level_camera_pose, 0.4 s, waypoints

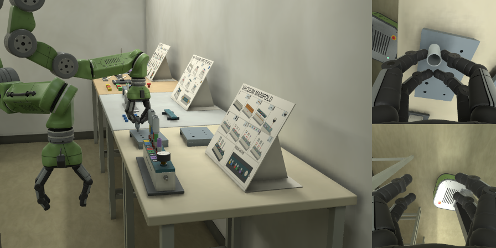R -292 449 1075, 0 100 0, -97 0 -25, 68, tips 18 -42 146, 18 42 146, -18 42 146, -18 -42 147. L -196 453 1944, -1 100 0, 89 1 45, 16, tips 18 16 146, 18 -16 147, -18 -9 144, -18 7 144. Base. Camera 1384, 0 23 97, 100 0 0
R427612519500600500403500475068t500500500i500500500m500500500r500500500 L451613736499600500589501545016t500500500i500500500m500500500r500500500 B500500500

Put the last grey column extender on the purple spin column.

Ri500501500r500499500 L456603727499600500589501545002t500494498i500509497
